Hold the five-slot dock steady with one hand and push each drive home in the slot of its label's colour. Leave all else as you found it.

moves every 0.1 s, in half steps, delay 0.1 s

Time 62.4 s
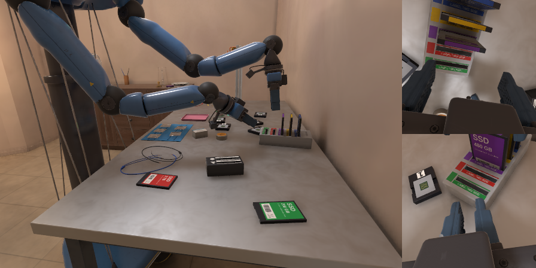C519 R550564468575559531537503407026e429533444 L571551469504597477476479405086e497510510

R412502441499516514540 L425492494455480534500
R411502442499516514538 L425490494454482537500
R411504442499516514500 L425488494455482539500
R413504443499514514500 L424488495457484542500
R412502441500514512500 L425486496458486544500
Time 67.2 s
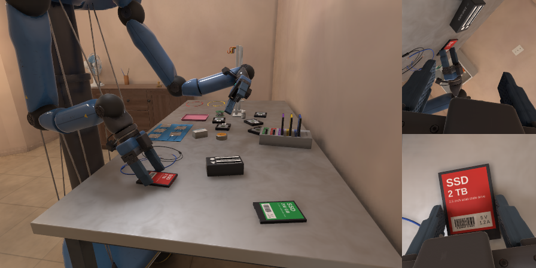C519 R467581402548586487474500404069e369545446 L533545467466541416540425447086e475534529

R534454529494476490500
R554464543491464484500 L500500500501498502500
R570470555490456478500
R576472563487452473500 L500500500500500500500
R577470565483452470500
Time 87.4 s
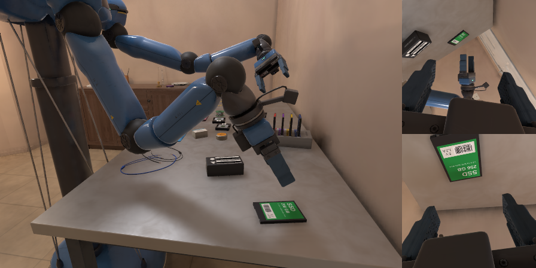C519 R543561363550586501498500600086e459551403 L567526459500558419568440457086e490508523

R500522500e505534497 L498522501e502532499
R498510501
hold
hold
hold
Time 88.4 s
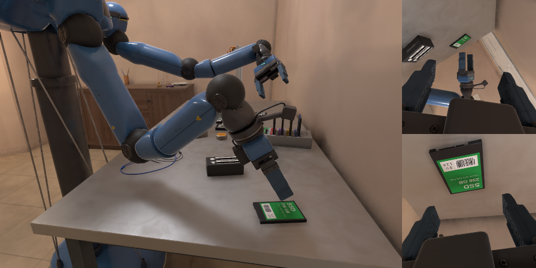C519 R543569363550586501498500600086e458558403 L567530459500558419568440457086e491514523

R497562495
R495554496
R496540497 L500500500
R499526498498500501460
R500514500498500501460
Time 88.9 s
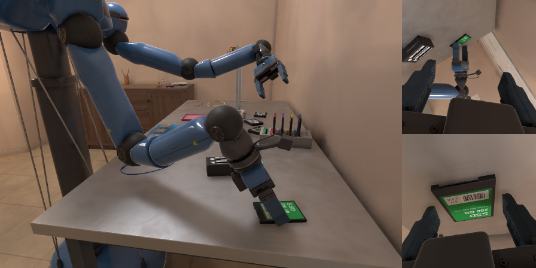C519 R542583362550586501498500600086e454562406 L567530459500558419568440457086e491514523

R499506503500500500460
hold
R499504498500500500460
R500504500500500500460
R500504500501500502490
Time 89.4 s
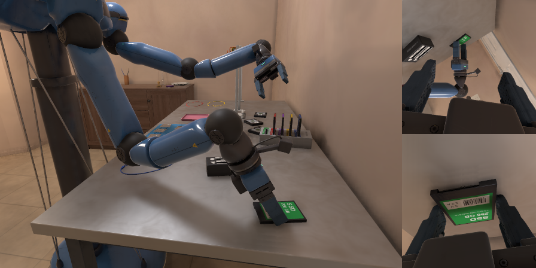C519 R542584362550586501498500600069e453562407 L567530459500558419568440457086e491514523

R500504500501500502490
R500504500500500500490
hold
hold
R500492500
R501480502
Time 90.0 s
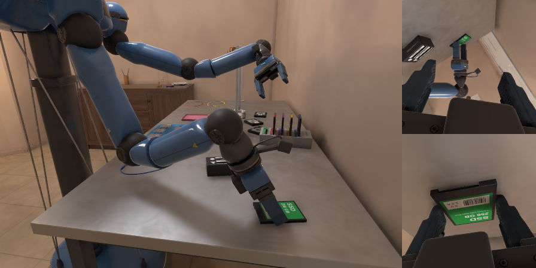C519 R542584362550587501498500600069e453562407 L567530459500558419568440457086e491514523

R504458511499494498500
R508444527500486496500
R515444551500474488500
R521454575500464484500
R527458593500456479500
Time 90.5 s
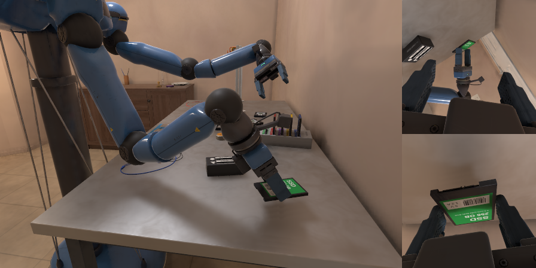C519 R545572370555583508484501599069e455561406 L567530459500558419568440457086e491514523

R529456601500452475500
R530456603499454473500
R530454603497454470500
R528454603498454467500
R528454603497458465500
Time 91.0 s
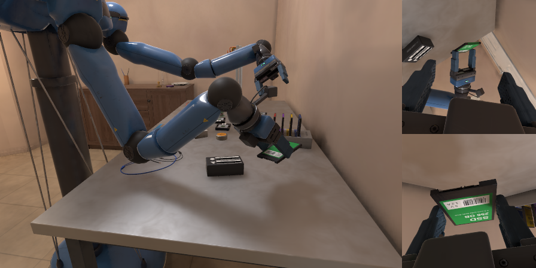C519 R553560398565569533445513582069e456562412 L567530459500558419568440457086e491514523

R528454603496460463500
R527452602495460462500
R527452602495462459500
R528454599495466459500
R525456594495470459500
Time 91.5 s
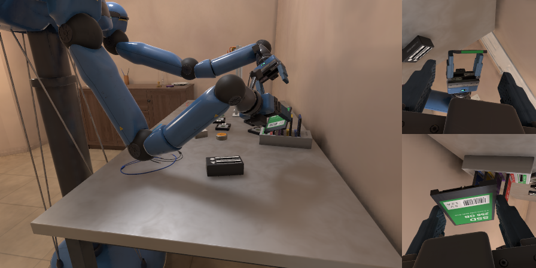C519 R561548427569547555428540556069e457563418 L567530459500558419568440457086e491514523

R522460584495474462500
R515472560498482471500
R509480536499490482500
hold
R499496503
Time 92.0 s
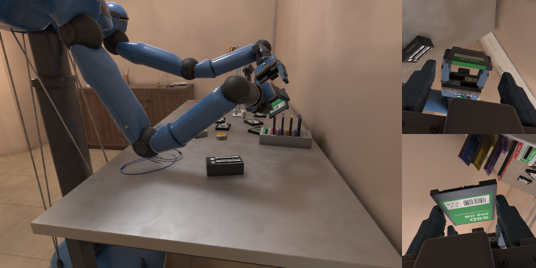C519 R565540444568531566432560542069e459563423 L567530459500558419568440457086e491514523

R500500500500500500500
R500500500
L500500500
L500502496498500501500
L499504489
L496508481497500499500
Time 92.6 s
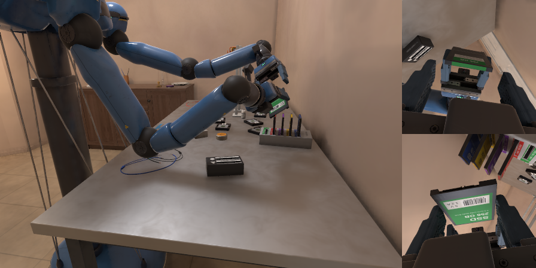C519 R565540444568531566432560542069e459563423 L567531459500558418568440458086e491514523

L495514475497502499500
L496516472
L497514474
L496512481
L498506488
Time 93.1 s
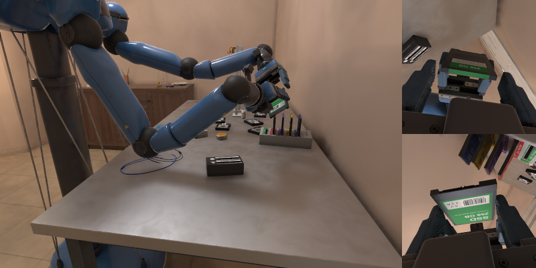C519 R565540444568531566432560542069e459563423 L566534452499556417568440458086e490514520

hold
L500500500
L500500500498500501460
L500500500498500501460
L498498501500500500460
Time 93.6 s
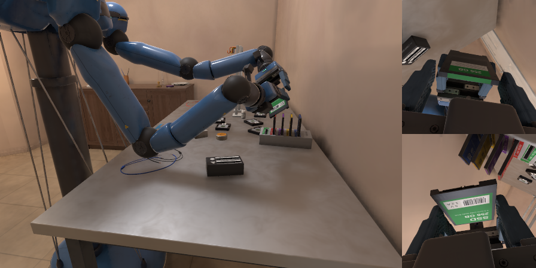C519 R565540444568531566432560542069e459563423 L566535451499556417568440458086e490513519

L498498501
L500500500500500500460
L500500500500500500490
L500498500500500500490
L500498500500500500490
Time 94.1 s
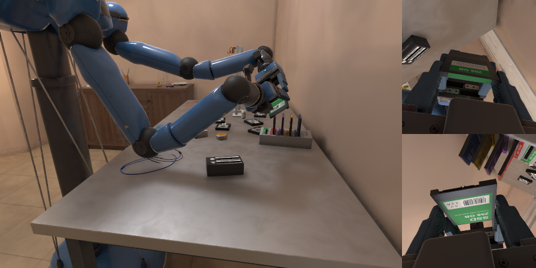C519 R565540444568531566432560542069e459563423 L566535451499556417568440458069e490513519

hold
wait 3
R498500501500498500517
hold
hold
hold
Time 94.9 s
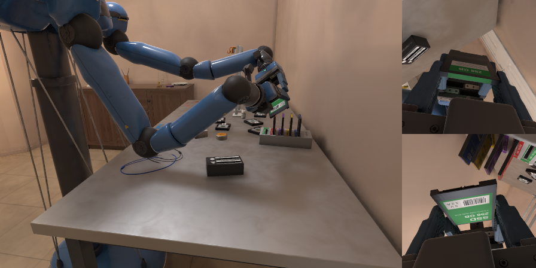C519 R565540444568531566432560542073e459563423 L566535451499556417568440458069e490513519

hold
L498500501
R497496495
R491494491
R485488481501502502500 L498498501501500497500
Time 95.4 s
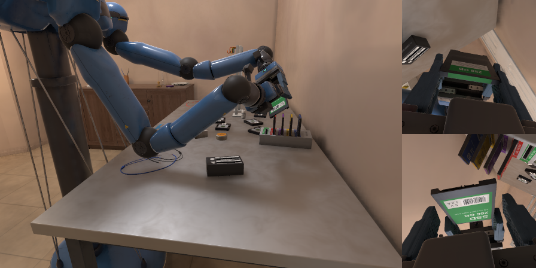C519 R565539443568531567432560541086e459563422 L566535451499556417568440458069e490513519

R478478469503502505500 L498500501503502496500
R485470465503502510460 L494502506509508491500
R504470466504504516460 L489502513517514481500
R523472471505504522460 L486504519527522474500
R534476474506506524500 L483506528533530468500
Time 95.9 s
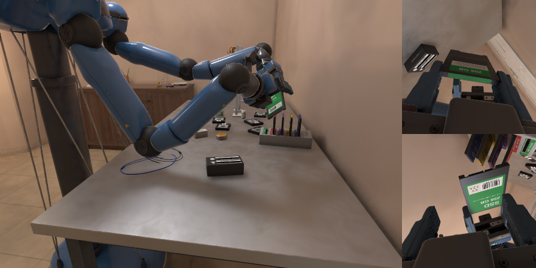C519 R563533435566535566428552545086e462561418 L564536453499564423557437447069e489514519

R540484478506508524460 L482506533535534464500
R543492483506508524460 L481506536538536465500
R546504493506508524460 L485506534538536470500
R550518504505508525460 L489506534539536471500
R553536516505510525460 L495506532538536474500
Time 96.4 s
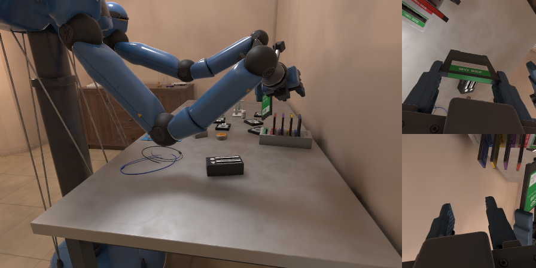C519 R575531431561546564421531553037e475550414 L560538462502586449515450415069e488516515

R556554526505512525471 L500504532539534476500
R560570538504512523500 L504502532538534479500
R561580548505510522500 L506502531538534481500
R562588553505510520500 L507506528535530485500
R562590554502512520500 L506516524531524490500
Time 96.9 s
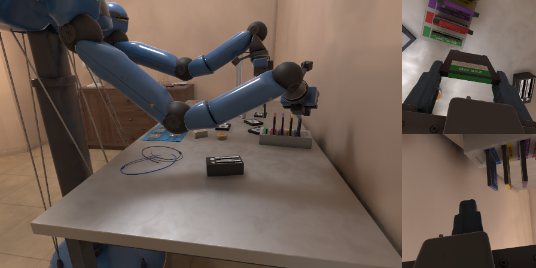C519 R592549440555556562422509561000e484543419 L561539471510598481477484404069e487513510

R555584549502510515500 L505530518524516494500
R544568542500506509500 L503544510513510495500
R530546529500504504500 L502546503505504497500
R515524515 L500532500
R505510504 L497518499500500500500
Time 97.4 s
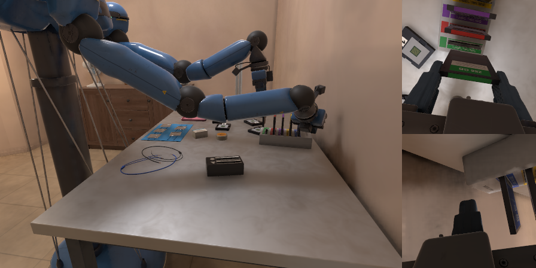C519 R604568452552561560425499566000e493532425 L562549474513599495466500406069e485516507

hold
R500498500
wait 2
R500500500
R498500501
R498502508 L504502503
R495506516 L508506502
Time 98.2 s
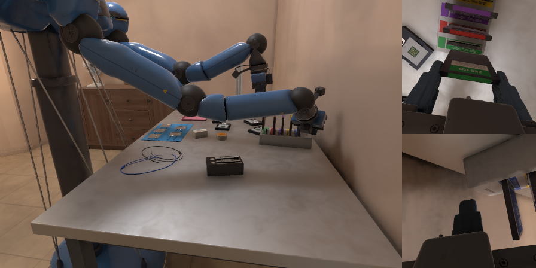C519 R604568452552561559425500566000e494532426 L562550474513599495466500406069e484517507

R492512523 L514510504
R491516525 L516512507
R494518517 L512512505501498502500
R498516505 L505512502
R500510500 L503512501
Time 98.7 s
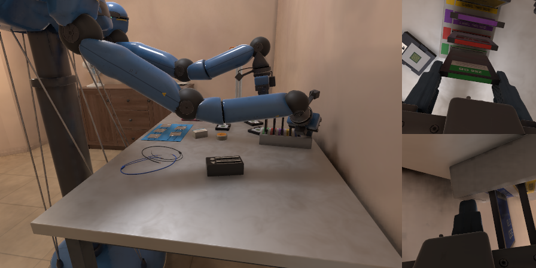C519 R603572457552561559425500566000e492535428 L565553475512599495467500406069e486514508

R497512499498500501500 L500514500
L502516499
L502516499
L500514500
L500508500500500500500
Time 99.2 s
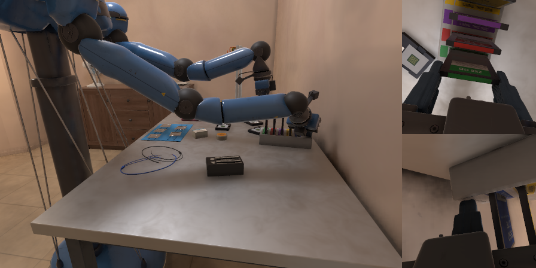C519 R603572457553561559425501566000e492535428 L565557475513599495467500406069e486515508

hold
hold
hold
L502506499
L502510499
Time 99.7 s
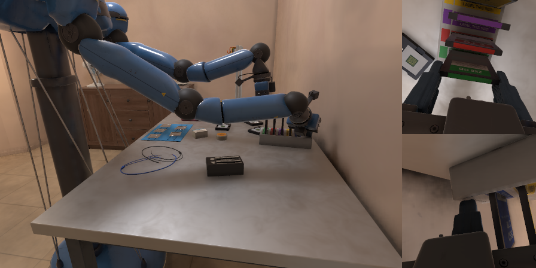C519 R603572457553561559425501566000e492535428 L565558475513599495467500406069e485515508

L503514501
L501518502
L500520500
L500520500
L502524499
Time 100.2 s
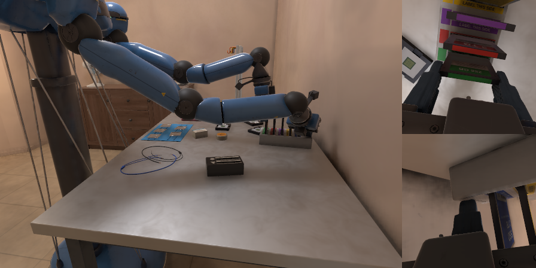C519 R603572457553561559425501566000e492535428 L565562475513599495467500406069e485517509

L502532499
L500534500
L498530501
L498526501
hold
hold
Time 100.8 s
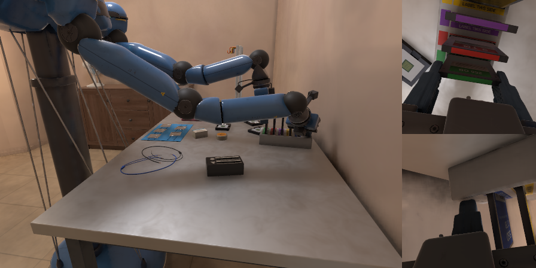C519 R602572457553561559425501566000e492535428 L566564475515599495467500406069e485517509

L498520501
L498512501
L498504501
L498498501
hold
L500496500
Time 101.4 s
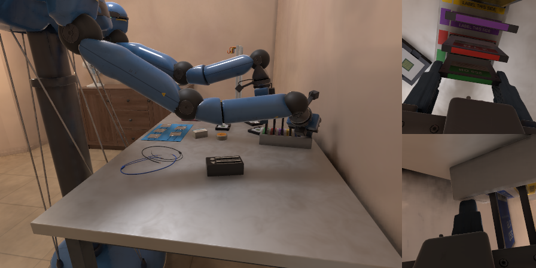C519 R603572457553561559425501566000e492535428 L565564475513599495467500406069e485517509

hold
hold
L500498500500500500517
hold
hold
hold
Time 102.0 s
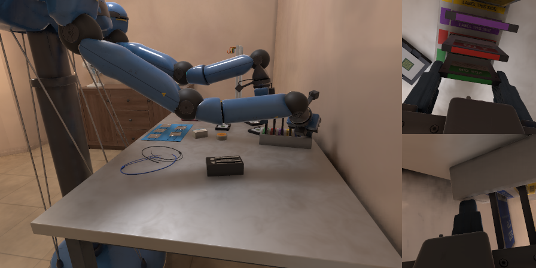C519 R603572457553561559425501566000e492535428 L565564475513599495467500406069e485517509

hold
hold
R501508497 L502496499
R502498495 L502484499
R501482486 L502466499
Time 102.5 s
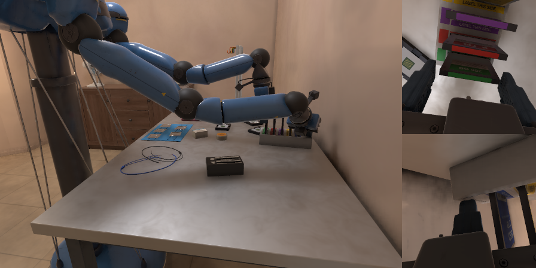C519 R603572457553561559425501566000e492535428 L565562475513599495467500406086e485517509

R499460473499500498500 L500446500
R488456458501500497500 L498428501500500500508
R473470444 L498418501
R460482428 L500418500
R453490416 L500428500
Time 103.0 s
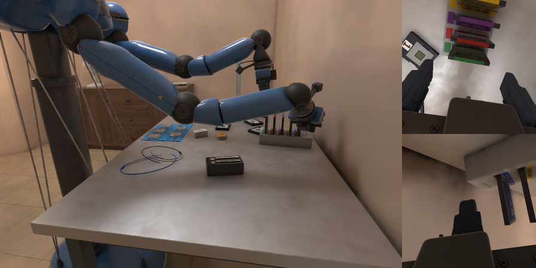C519 R599564446553561559425501566000e490537424 L566545475513599495467500406094e487511508

R452494414500500500540 L500448500
R452494419500500500540 L497472499
R460494433500500500540 L498488501
R475498455500500500540
R487500477500498500540
